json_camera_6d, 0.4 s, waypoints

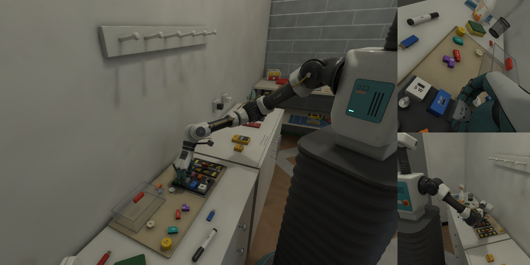R -57 219 944, 4 90 42, -47 39 -79, 31, tips 15 25 124, 24 71 126, 6 70 125, -10 42 56, -22 41 51. Base. Camera 1487, -3 -89 -45
{"arm": {"position": [-0.057, 0.219, 0.944], "rotation": [0.880, 0.170, -0.443, -0.473, 0.390, -0.790], "gripper": 0.031, "thumb": [0.015, 0.025, 0.124], "index": [0.024, 0.071, 0.126], "middle": [0.006, 0.070, 0.125], "ring": [-0.010, 0.042, 0.056], "little": [-0.022, 0.041, 0.051]}, "base": [0.000, 0.000, 0.000]}

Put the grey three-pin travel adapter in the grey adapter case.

{"arm": {"position": [-0.057, 0.229, 0.948], "rotation": [0.880, 0.171, -0.444, -0.474, 0.390, -0.789], "gripper": 0.016, "thumb": [0.016, 0.038, 0.121], "index": [0.023, 0.064, 0.124], "middle": [0.006, 0.064, 0.124], "ring": [-0.010, 0.042, 0.056], "little": [-0.021, 0.041, 0.051]}, "base": [0.000, 0.000, 0.000]}
